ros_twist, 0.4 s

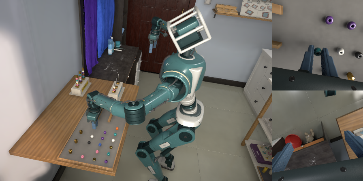R 302 -291 300, 0 0 -100, 0 100 0, 110. L 417 405 43, -1 0 -100, -19 98 0, 16. Base. Camera -13 1121 883, 23 -79 -57, -94 -34 10

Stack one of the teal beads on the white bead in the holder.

right_twist: {linear: {x: 0.000, y: 0.000, z: 0.000}, angular: {x: 0.00, y: 0.00, z: 0.00}}
right_gripper: {position: 0.110}
left_twist: {linear: {x: 0.024, y: -0.197, z: 0.105}, angular: {x: 0.00, y: 0.00, z: 0.00}}
left_gripper: {position: 0.012}
cmd_vel: {linear: {x: 0.000, y: 0.000}, angular: {z: 0.000}}
